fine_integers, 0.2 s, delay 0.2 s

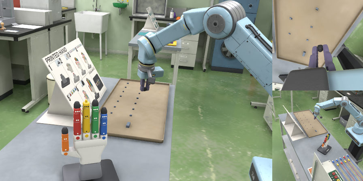R 602 -336 1024, 7 -14 -99, -81 -59 2, 14. Base. Camera 458 721 1430, 15 -92 -37, -98 -19 7
60225,-33580,102426,27141,-13776,1960,1368,0,0,0

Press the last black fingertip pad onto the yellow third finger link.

61804,-23362,106934,29446,-9422,1882,0,0,3,1
